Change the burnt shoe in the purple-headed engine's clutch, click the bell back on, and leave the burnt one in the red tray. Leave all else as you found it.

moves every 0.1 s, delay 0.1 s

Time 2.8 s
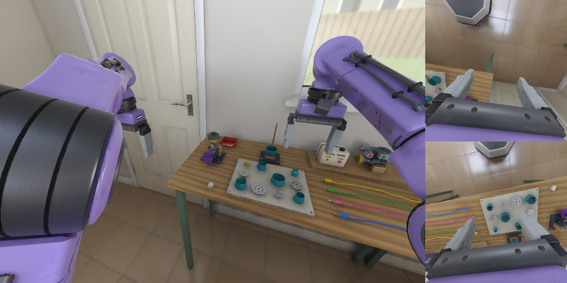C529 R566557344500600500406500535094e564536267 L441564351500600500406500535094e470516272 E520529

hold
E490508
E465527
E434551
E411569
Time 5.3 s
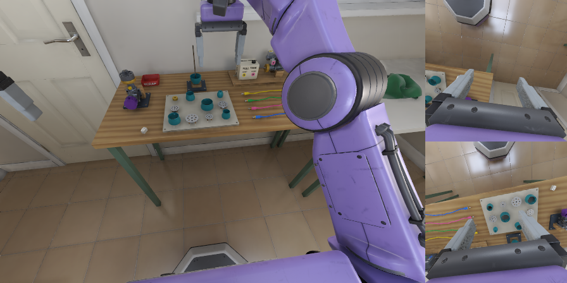C550 R505549365500600500401500488094e539528296 L391556314500600500401500488094e449506255 E493550

R498503504 B538501532
L498502502 B547502540
B555502546
B560503551
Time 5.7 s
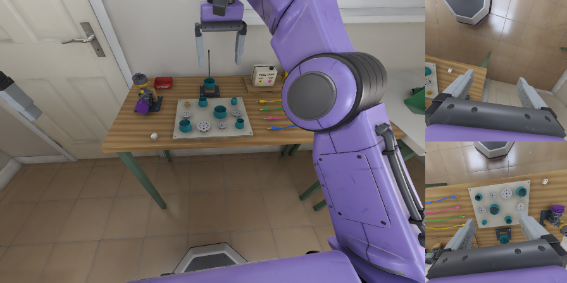C550 R505549365500600500401500488094e539528296 L391556314500600500401500488094e449506254 E493550

B565503554
B567503556
R498500501 B567503555
L499500499 B565503555
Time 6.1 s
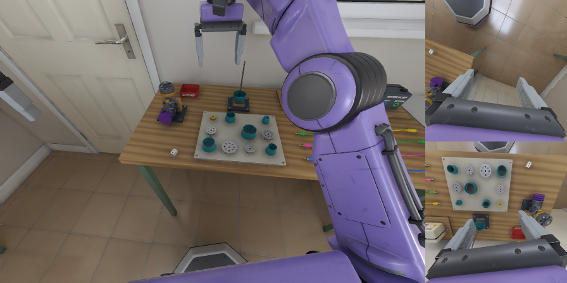C550 R505549365500600500401500488094e539528296 L391556314500600500401500488094e449506254 E493550

B561503552
B555503547
R500499498 B548502540
L501499499 B539502531
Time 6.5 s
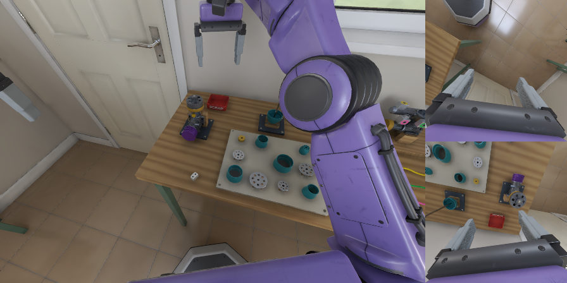C550 R505549365500600500401500488094e538529295 L391556313500600500401500488094e449506253 E493550

R502499498 B529501523
B517501514
R502498497 L502498498 B507501505
hold
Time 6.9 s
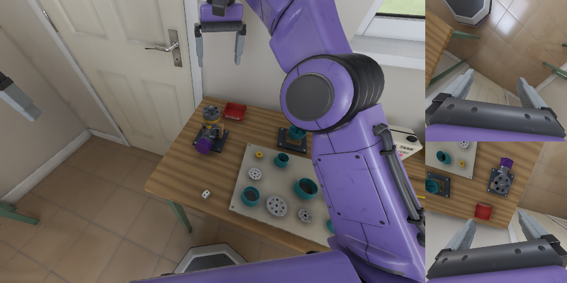C550 R505550364500600499401500488094e539528295 L391556314500600500401500488094e450506253 E493550

hold
R501499500 L500500500
hold
hold
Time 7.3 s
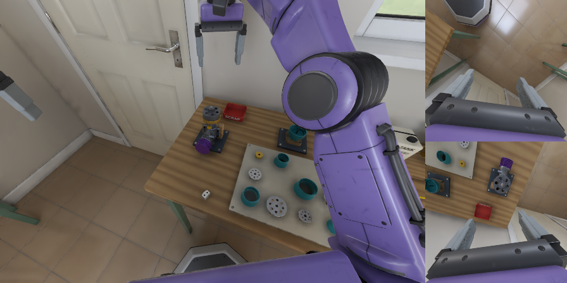C550 R505549365500600500401500488094e539528296 L391556314500600500401500488094e449506254 E493550

hold
hold
hold
hold
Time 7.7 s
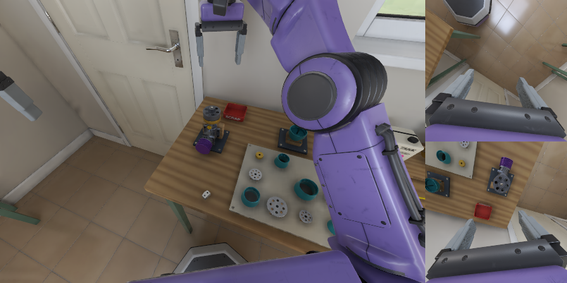C550 R505549365500600500401500488094e539528296 L391556314500600500401500488094e449506254 E493550

R506502499 L505501506 B500500500
R514505497 L511501513
R527509494 L523502526
R539514492 L534502536
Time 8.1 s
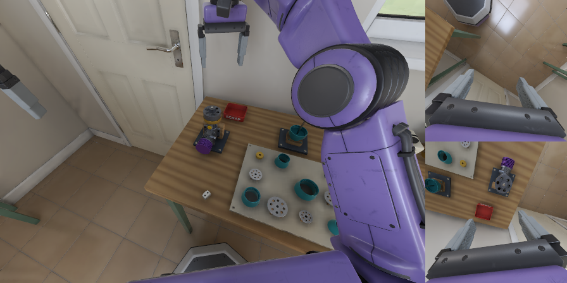C550 R508550364500600500401500488094e541525294 L393556316500600500401500488094e450506255 E493550

R549518490 L544503543
R555521488 L550504544
R558522487 L555504542e502505510
R558521487 L557503539e495502506
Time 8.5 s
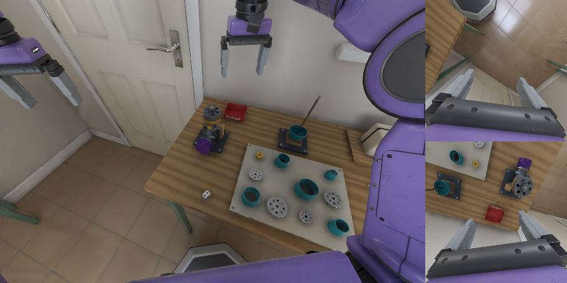C550 R524556361500600500401500488094e552514284 L407558330499600500401499488094e452509259 E493550

R556517487 L560502536e490500504
R552513488 L562502533e489501506
R541509491 L564502529e493503508
R530505494 L565502526e496505511
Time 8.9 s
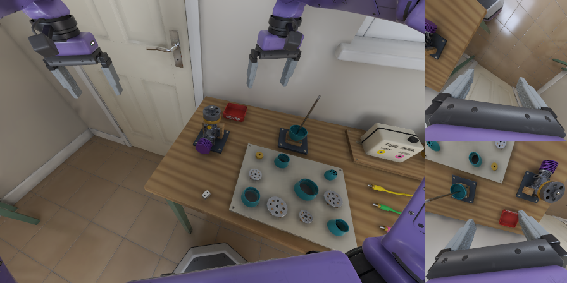C550 R543562357500600500401500488094e565509277 L427559342499600499401499488094e450510262 E493550

R516502496 L566502522e497507513
L566503519e498508515
L568503515e502510516
R500500500 L568503512e504512518
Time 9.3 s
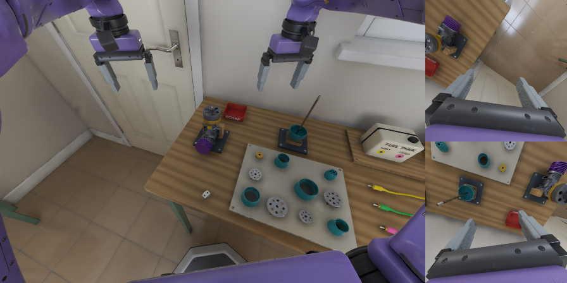C550 R548563356500600500401500488094e569508274 L450560350499600500401499488094e449512266 E493550

L569504509e505514519
L569505506e509516519
L569507502e512517518
L568509497e514517516
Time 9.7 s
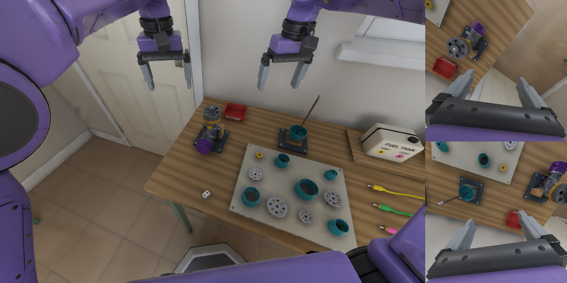C550 R548563356500600500401500488094e569508274 L473561353499600500401499488094e451517272 E493550

L564513491e512513511
L556515486e508508507
L543515485e503504503
L528512487e499501502
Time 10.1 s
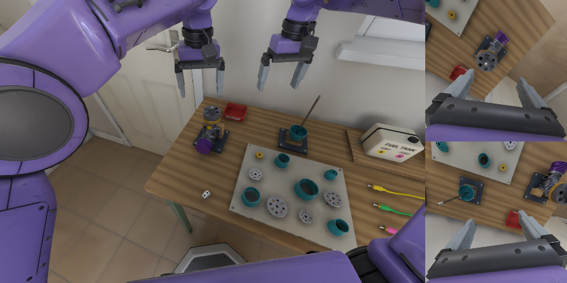C550 R548563356500600500401500488094e569508274 L494565350499600500401499488094e455521276 E493550

L515507491
hold
hold
hold
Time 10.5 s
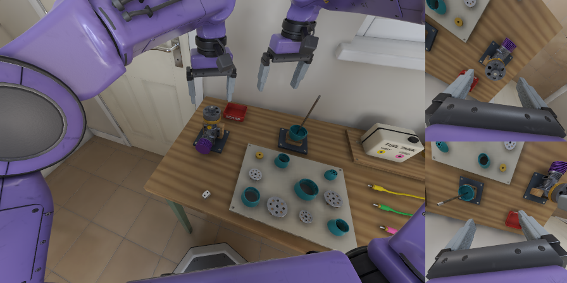C550 R548563356500600500401500488094e569508274 L500568347500600500401500488094e455521276 E493550

L500500500
hold
L500502500500500500460
L500505501500500500460
L500511501500500500460
L500518502500500500470
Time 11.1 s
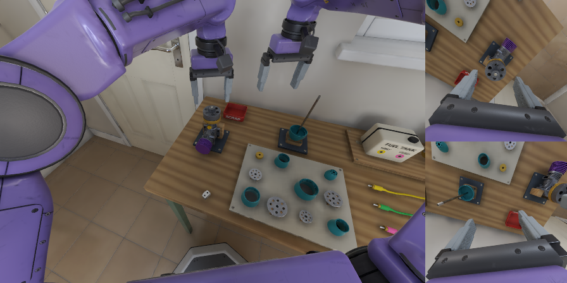C550 R548563356500600500401500488094e569508274 L500568347500600500401500488064e455521276 E493550

L500522502
L500522502
L500518501
L500512501
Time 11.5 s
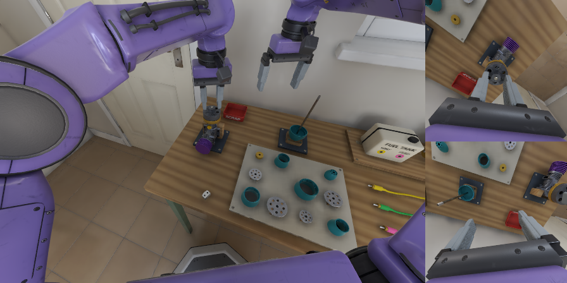C550 R548563356500600500401500488094e569508274 L500575348500600500401500488034e455522277 E493550

L500507500
hold
L500501499500500500466
hold
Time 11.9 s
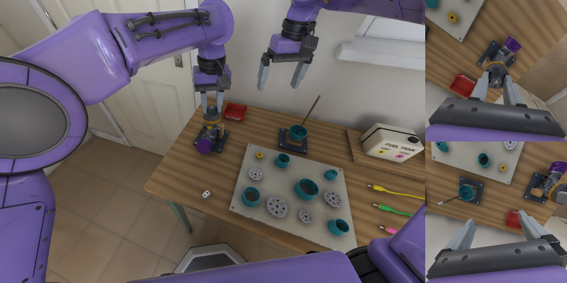C550 R548563356500600500401500488094e569508274 L500578348500600500401500488034e455522277 E493550

L500500500
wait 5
L500499500
L500497500
L500494500
L500489500
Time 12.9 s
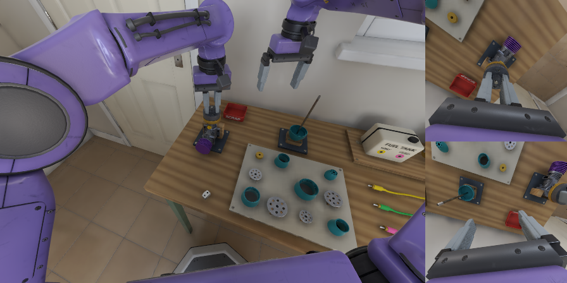C550 R548563356500600500401500488094e569508274 L500578348500600500401500488021e455522277 E493550

L500483500
L499475500
R499499498500498500500 L494468500
R495500498500495500500 L486472500
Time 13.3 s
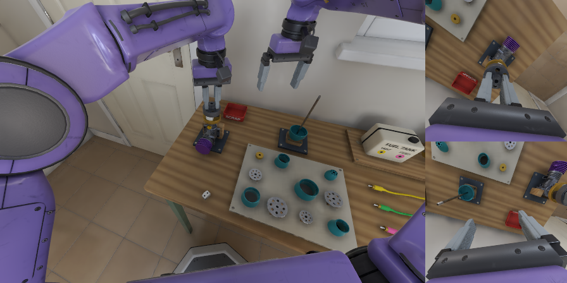C550 R548563356500600500401500488094e569508274 L500573348500600500401500488021e455522277 E493550

R488501499500488500500 L473473502
R478500497500478500500 L457477503
R470499495500469500500 L445483502
R463499493500462500500 L438489502e460488492
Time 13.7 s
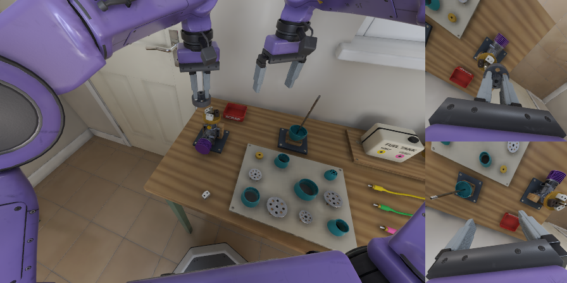C550 R544563355500600500404500471094e569508274 L490565349500600500401500488021e451520276 E493550

R460499493500458500500 L435495503
R459500493500457500500 L434498504
R459500494500457500500 L435500504
R458500493500457500500 L438500503
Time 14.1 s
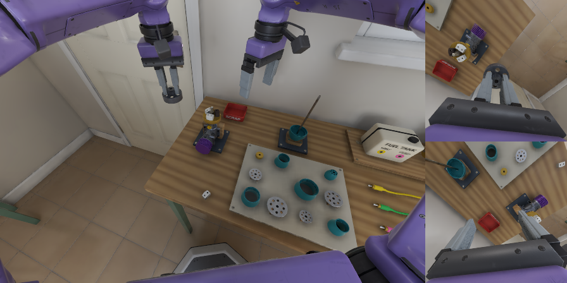C550 R531563353500600500429500430094e568509277 L468563350500600500401500488021e438516273 E493550

R458501493500456500500 L446500502
R458502493500456500500 L460500501
R460505494500457501500e493510516 L475500501
R463507494500459501500e494510517 L488500501
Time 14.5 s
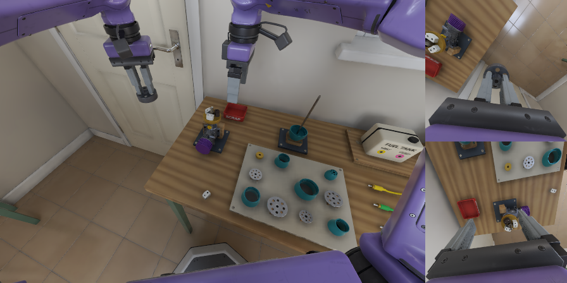C550 R516563351501600500472500404094e565512281 L451563351500600500401500488021e428515271 E493550

R470509495500465501500
R478508496500473501500
R486506497500483500500 L500499499
R493503498500491500500
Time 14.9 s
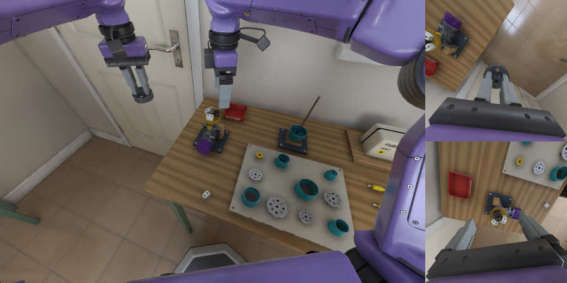C550 R506566349500600500512500401094e563515286 L449563351500600500401500488021e426515270 E493550

hold
hold
hold
R500504500500500500460
R500509500500500500460
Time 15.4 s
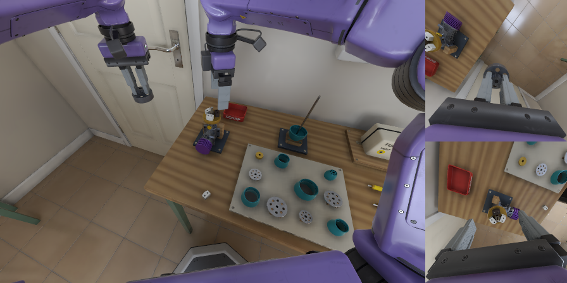C550 R505567349500600500517500401094e562515287 L449563351500600500401500488021e426515270 E493550

R500518500500500500460
R499524501500500500477
R499528500
R499527501
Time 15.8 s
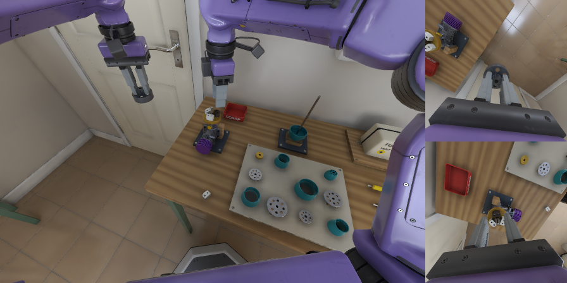C550 R505572349500600500517500401035e563516288 L449563351500600500401500488021e426515270 E493550

R500524500
R500519500
R500514499
R500509499
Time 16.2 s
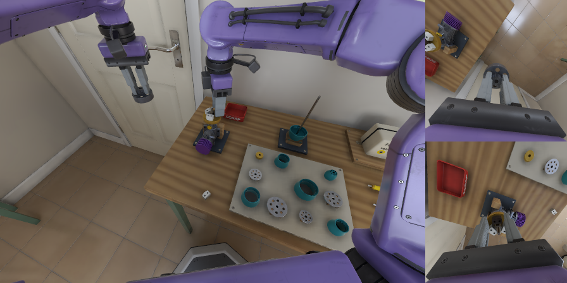C550 R505580349500600500517500401035e563517289 L449563351500600500401500488021e426515270 E493550

R500505500
hold
hold
hold
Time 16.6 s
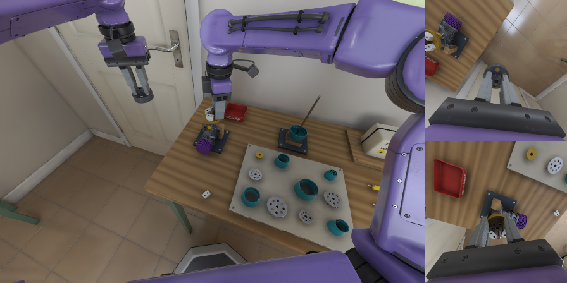C550 R505583349500600500517500401035e563518290 L449563351500600500401500488021e426515270 E493550

R500500499500500500465
hold
hold
R500500501
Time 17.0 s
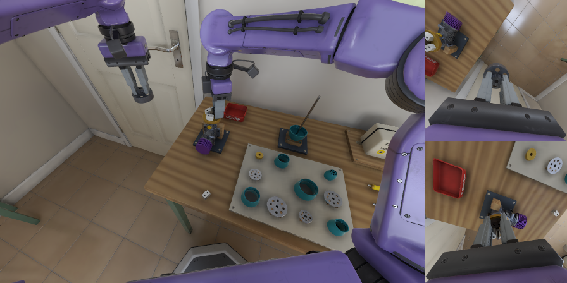C550 R505583349500600500517500401022e563518290 L449563351500600500401500488021e426515270 E493550

R500498501
R500495500
R501490502
R502483503501501500500
R506480510501504500500
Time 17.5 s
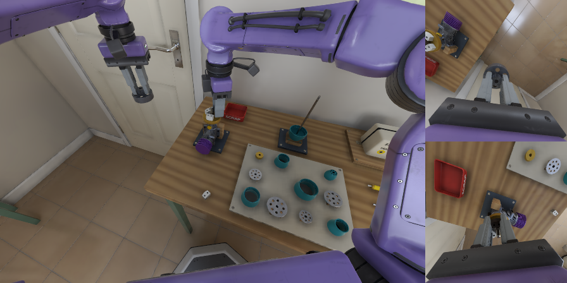C550 R505581349500600499517499401022e563518290 L449563351500600500401500488021e426515270 E493550

R513480521501508500500
R519488532500512500500
R525498542500515500500
R528509547500516500500
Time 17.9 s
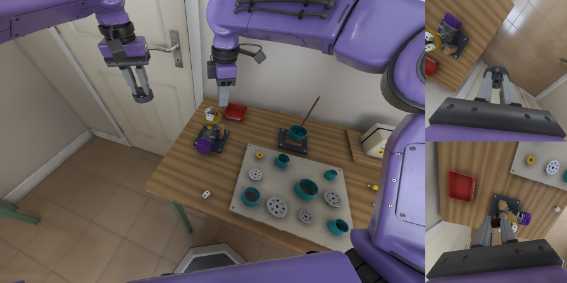C550 R509575356500600500507500400022e562518290 L449563351500600500401500488021e426515270 E493550

R530518549500517500500
R529527547501518500500
R527534544501518500500
R523540538501518500500
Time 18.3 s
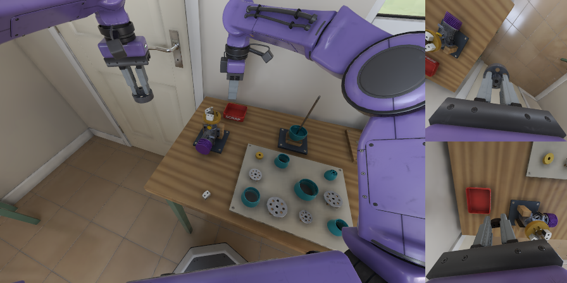C550 R519581372500600499487499401022e560526298 L449563351500600500401500488021e426515270 E493550

R518544531501517500500
R513541522501514500500
R508533514501511500500
R504522507501507500500
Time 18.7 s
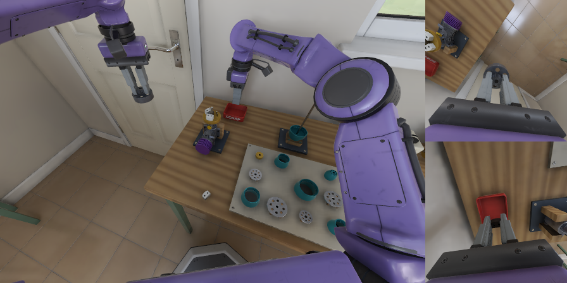C550 R525595382500600500469500405022e558535305 L449563351500600500401500488021e426515270 E493550

hold
hold
hold
hold
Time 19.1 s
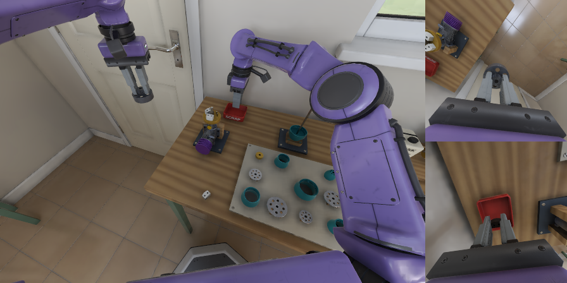C550 R526599384500600500465500406022e558538306 L449563351500600500401500488021e426515270 E493550

R500503500e503504502
R500508500
R500517500
R499522500
R499524499
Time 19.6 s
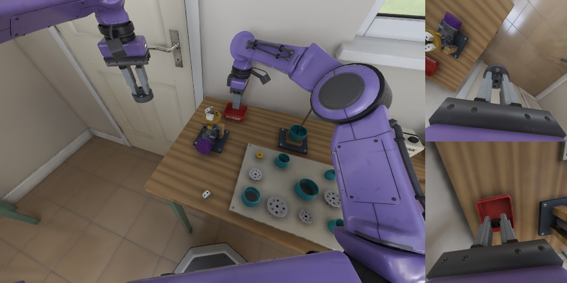C550 R526602384500600500465500406022e559539307 L449563351500600500401500488021e426515270 E493550

R500522499
R500516500
R500510500
R500505500
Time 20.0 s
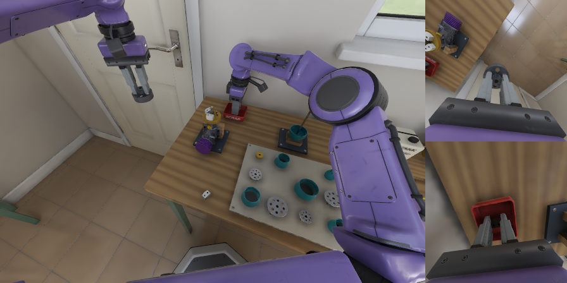C550 R525609384500600500465500406022e559540308 L449563351500600500401500488021e426515270 E493550

R500502500500500500510
R500500500500500500509
hold
hold
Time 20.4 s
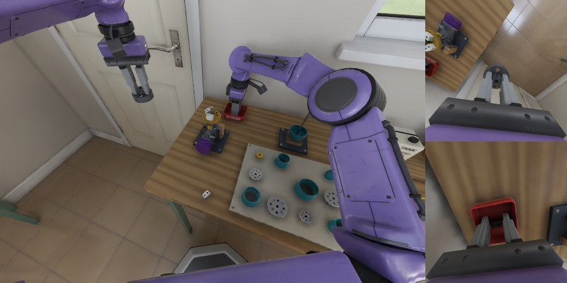C550 R525610384500600500465500406031e559541308 L449563351500600500401500488021e426515270 E493550

R500499499
R500495499
R501490499
R502481499
R505474496500501500500
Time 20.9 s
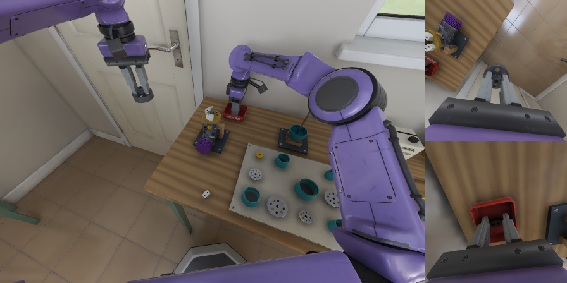C550 R525609384500600500465500406031e559540308 L449563351500600500401500488021e426515270 E493550

R513472487500502500500
R521475476500504500500
R524480461499506500500
R520485448499507500500
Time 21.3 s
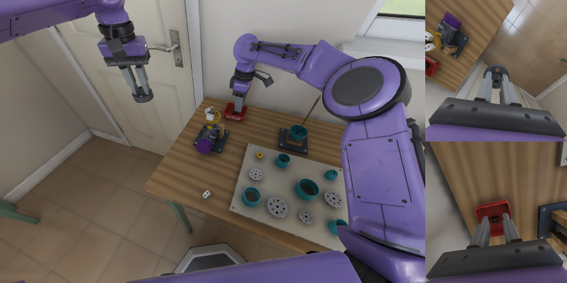C550 R529601380500600501463500407031e563534304 L449563351500600500401500488021e427515270 E493550

R508490438499507500500e531460460
R497493434500507500516
R486495433499507500500
R479496433499508500500
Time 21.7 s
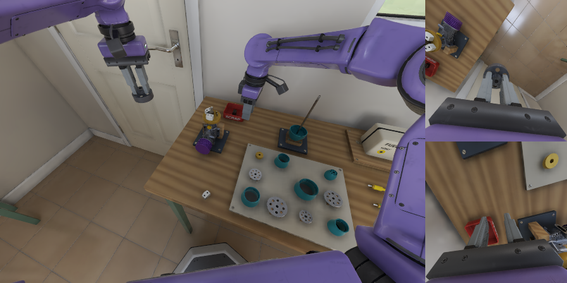C550 R533597362500600501456500410046e573520291 L449563351500600500401500488021e426515270 E493550

R474497434499508500500
R471498435499508500500
R468499437499508500500
R466500438499508500500e494486474
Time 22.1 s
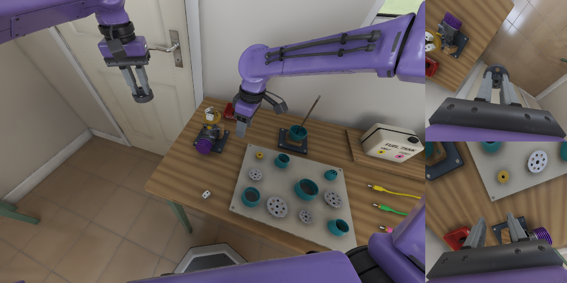C550 R525595340500600501448501415047e574510277 L449563351500600500401500488021e426515270 E493550

R464501439499508500500e500493484
R463502440499507500500e506498494
R461503441499507500500e505501501
R460504442499508500500e501503507
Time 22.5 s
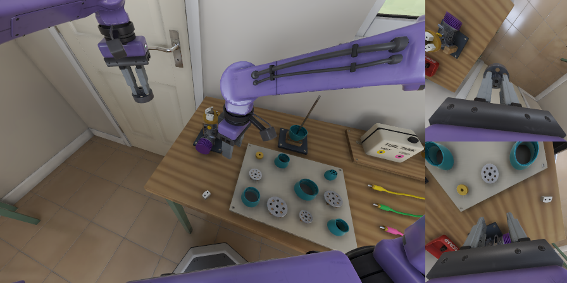C550 R514596319500600501440501420047e573507270 L449563351500600500401500488021e426515270 E493550

R461506444499508500500e496505513
R463508448499507500500e492507517
R470509459499505501500e491507517
R478508471499504501500e490504512
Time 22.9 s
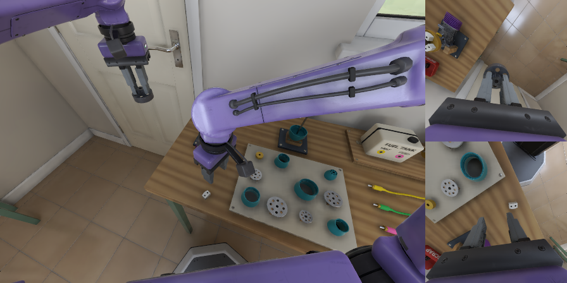C550 R501597301501600500433501426047e572508273 L449563351500600500401500488021e426515270 E493550

R487505484e493502507
hold
R498501497
hold
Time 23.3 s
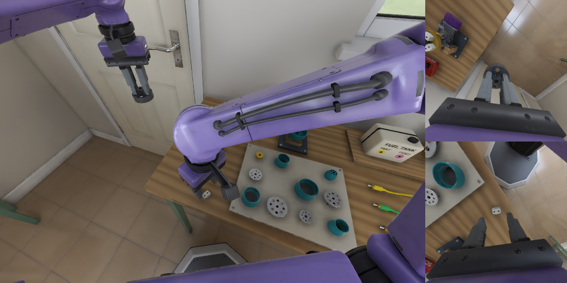C550 R495599293500600500431500428047e569509276 L449563351500600500401500488021e426515270 E493550

hold
hold
R500504500
R500510500
R500518501
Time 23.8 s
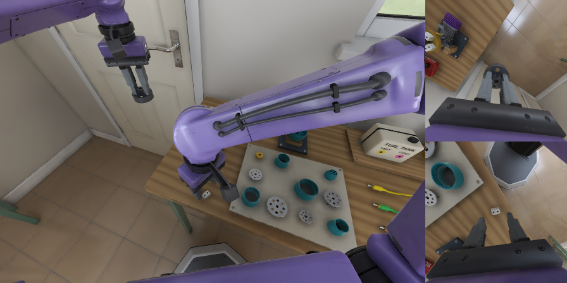C550 R495600293500600500431500428047e569509276 L449563351500600500401500488021e426515270 E493550

R500524501
R500525501
R500523500501500500489
R501518500
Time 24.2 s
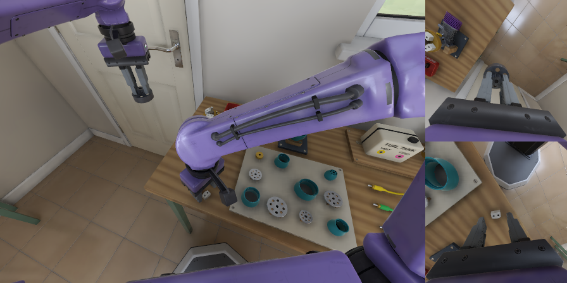C550 R495607293500600499431500428047e566510278 L449563351500600500401500488021e426515270 E493550

R500512500
hold
R500503500500500500465
hold
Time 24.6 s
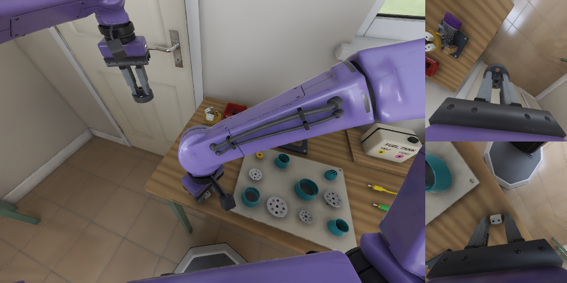C550 R495612294500600500431500428036e563510279 L449563351500600500401500488021e426515270 E493550

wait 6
R500500499
R500496499
R500491500500501500500e507500500
R500480501500506500500
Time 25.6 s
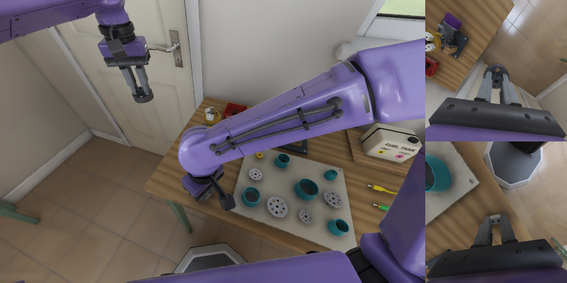C550 R495611293500600500431500428022e563510279 L449563351500600500401500488021e426515270 E493550

R501471503500513500500
R501462508500524500500e516495489
R502457512500533500500e519500495
R503456520500540500500e519503501
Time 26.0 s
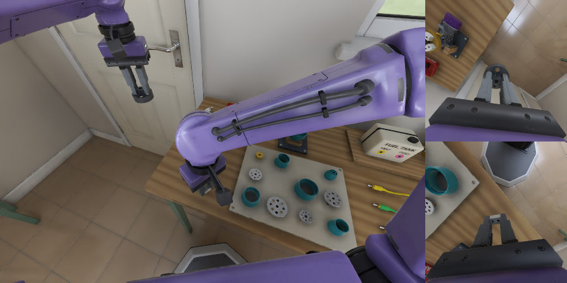C550 R495601295500600500419500442022e567509276 L449563351500600500401500488021e426515270 E493550

R505459526500543500500e515503502
R506462532500544500500e510502502
R507466535500544500500e506503503
R507469539500544500500
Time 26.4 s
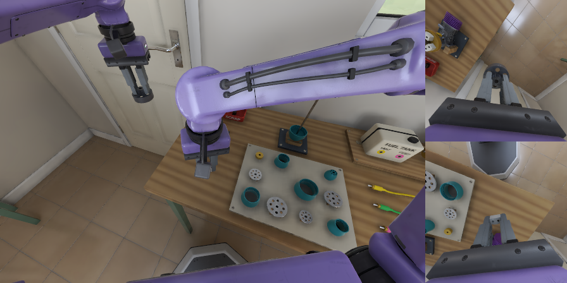C550 R497588304500600500401500487022e573510276 L449563351500600500401500488021e426515270 E493550

R508472541500544500500e492497497
R508474544500544500500e486495495
R508477545500544500500e483496496
R508480546501544500500e479497498
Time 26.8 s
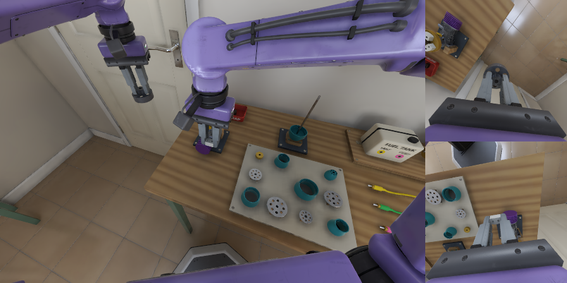C550 R499578318500600499408500538022e571509276 L449563351500600500401500488021e426515270 E493550

R508482547501544500500e477498501
R508485548501544500500e475501505
R508489548501543500500e474504509
R508496546501541500500e475507512
